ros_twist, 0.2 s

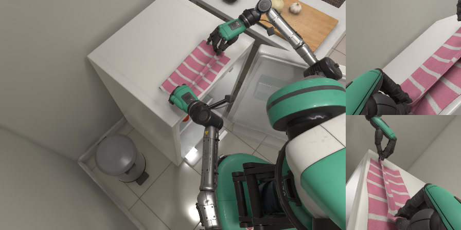R 241 -555 884, 35 14 -93, 86 35 38, 0, tips 15 43 124, 22 51 126, 3 47 125, -12 46 121, -28 83 110. L 408 -351 885, 19 -33 -92, -48 79 -38, 0, tips 14 -44 124, 22 -52 126, 6 -50 126, -12 -47 122, -28 -49 109. Camera 425 42 1637, 2 -40 -92, -100 5 -5

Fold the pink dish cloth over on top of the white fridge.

right_twist: {linear: {x: -0.020, y: 0.014, z: -0.030}, angular: {x: 0.02, y: -0.04, z: 0.00}}
right_gripper: {position: 0.000}
right_thumb: {thumb_x: 0.000, thumb_y: 0.000, thumb_z: 0.000}
right_index: {index_x: 0.000, index_y: 0.000, index_z: 0.000}
right_middle: {middle_x: 0.000, middle_y: 0.000, middle_z: 0.000}
right_ring: {ring_x: 0.000, ring_y: 0.000, ring_z: 0.000}
right_little: {little_x: 0.000, little_y: 0.000, little_z: 0.000}
left_twist: {linear: {x: -0.018, y: 0.013, z: -0.034}, angular: {x: -0.01, y: -0.02, z: 0.00}}
left_gripper: {position: 0.000}
left_thumb: {thumb_x: 0.000, thumb_y: 0.000, thumb_z: 0.000}
left_index: {index_x: 0.000, index_y: 0.000, index_z: 0.000}
left_middle: {middle_x: 0.000, middle_y: 0.000, middle_z: 0.000}
left_ring: {ring_x: 0.000, ring_y: 0.000, ring_z: 0.000}
left_little: {little_x: 0.000, little_y: 0.000, little_z: 0.000}
